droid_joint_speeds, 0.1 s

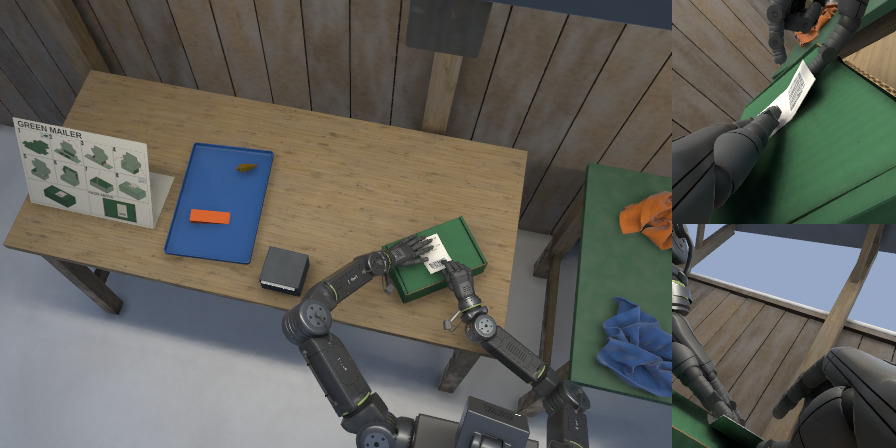R joints 45 13 -62 97 141 31 -96, 600 149 910, 69 55 -46, 43 20 88, 13, tips 12 19 105, 14 51 105, 5 37 58, -8 35 50, -18 34 46. L joints -58 132 32 94 -14 12 116, 612 251 844, 19 -16 -97, -71 66 -25, 27, tips 46 -87 62, 23 -122 80, 4 -132 82, -15 -123 80, -33 -103 71. Torso joints 595. Base. Camera -109 250 2594, 41 12 -90, 23 -97 -2

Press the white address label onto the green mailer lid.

[-0.08, 0.15, -0.03, 0.27, 0.02, 0.10, -0.04, 0.80, 0.000, 0.000, 0.000, 0.000, 0.000, 0.000, 0.000, -0.009, 0.023, 0.000, 0.000, 0.000, 0.000, 0.000, 0.000, 0.01, 0.00, -0.01, 0.01, 0.00, -0.01, 0.01, 0.85, 0.000, 0.000, 0.000, -0.003, -0.005, -0.010, 0.000, 0.000, 0.000, 0.001, 0.005, 0.009, 0.000, 0.000, 0.000, 0.000, 0.000, 0.000, 0.00]
